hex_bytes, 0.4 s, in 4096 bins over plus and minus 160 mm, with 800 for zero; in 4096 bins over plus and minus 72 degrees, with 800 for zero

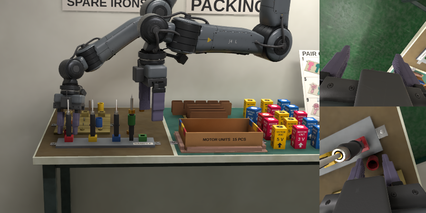R -297 498 1445, -3 96 -27, -99 0 12, 40. L -14 322 1113, 0 100 0, -33 0 94, 94. Base. Camera 528, 1 27 96, 100 -3 0

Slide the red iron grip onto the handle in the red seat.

800802804800800800FFA800800800800800800000800800800
